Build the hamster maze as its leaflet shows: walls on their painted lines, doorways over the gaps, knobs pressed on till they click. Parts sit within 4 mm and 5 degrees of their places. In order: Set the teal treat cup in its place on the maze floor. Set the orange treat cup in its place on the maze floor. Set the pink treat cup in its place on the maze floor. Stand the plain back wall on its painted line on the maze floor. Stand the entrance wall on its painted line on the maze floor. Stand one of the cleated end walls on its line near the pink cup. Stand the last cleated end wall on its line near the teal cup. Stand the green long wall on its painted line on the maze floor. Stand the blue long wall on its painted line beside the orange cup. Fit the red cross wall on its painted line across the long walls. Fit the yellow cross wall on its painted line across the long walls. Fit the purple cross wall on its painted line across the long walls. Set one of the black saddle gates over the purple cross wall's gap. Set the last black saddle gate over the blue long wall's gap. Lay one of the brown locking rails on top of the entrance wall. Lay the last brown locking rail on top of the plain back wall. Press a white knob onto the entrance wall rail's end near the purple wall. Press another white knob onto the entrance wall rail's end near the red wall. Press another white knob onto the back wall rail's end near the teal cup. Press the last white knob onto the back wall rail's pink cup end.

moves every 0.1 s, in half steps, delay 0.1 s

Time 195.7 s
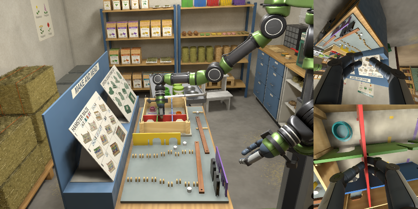C524 R501688624503599515503485599000t500491644i512508646m488508646e582614610 L567626419453573550433507426015t500517645i512485646m488485646e638640461

Rt500515493i500485493m500483492
R503498500t500501500i500499500m500499500
Rt500499500i500501500m500501500
Rt500498500i500503500m500503500
Rt500498499
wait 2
R503484500t500499500i500502500m500502500
R503468500t500499501i500503500m500503500
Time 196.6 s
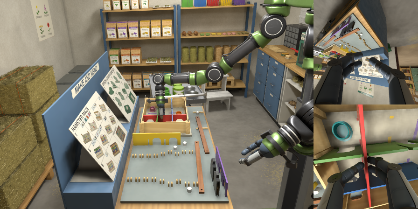C524 R501689624503599515503485599006t500488644i512511646m488511646e582614610 L567626419453573550433507426015t500517645i512485646m488485646e638640461

R502446496t500498501
R502436487t500498501
R500446462499500501500t500498501
R498468433
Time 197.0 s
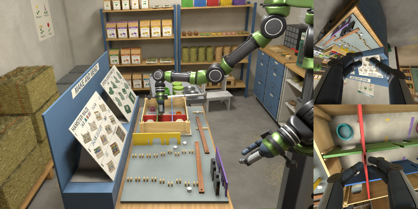C524 R501680622503599515503485599010t500486644i512514646m488514646e583616608 L567626419453573549433507426015t500517645i512485646m488485646e638640461

R493486397499500501500
R491494368497500503500
R492498348
R490500344494500503500
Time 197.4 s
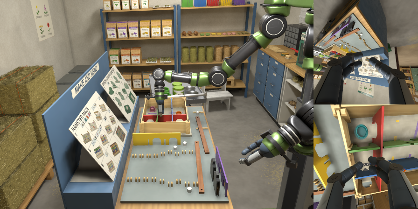C524 R500677607502599514503486599012t500485645i512514646m488514646e585618602 L567626419453573549433507426015t500517645i512485646m488485646e638640461

R492506354494500503500
R492512372
R497518407497500503500
R499520441
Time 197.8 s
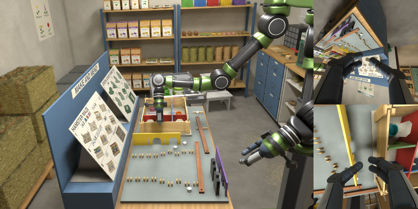C524 R498678581501599511503489599012t500485645i512514646m488514646e585619591 L567626418453573550433507426015t500517645i512485646m488485646e638640461

R499518470
R500510486
R502504496
hold
